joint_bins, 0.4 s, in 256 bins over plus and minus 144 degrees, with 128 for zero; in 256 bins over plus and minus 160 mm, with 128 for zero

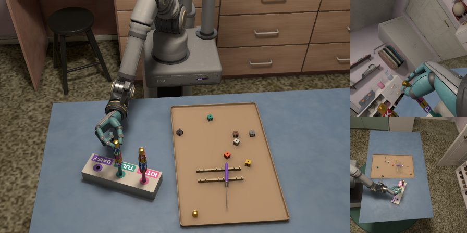R joints 19 35 -8 108 -18 -54 103, 626 -186 1017, 90 43 -4, 43 -90 1, 3, tips 11 29 103, 13 51 105, 6 37 58. Torso joints 514. Base. Camera 1356 -87 1852, -70 6 -71, 8 100 0

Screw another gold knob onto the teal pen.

115 134 130 117 183 119 95 0 128 128 128 128 128 128 128 128 127 128 128 128 128
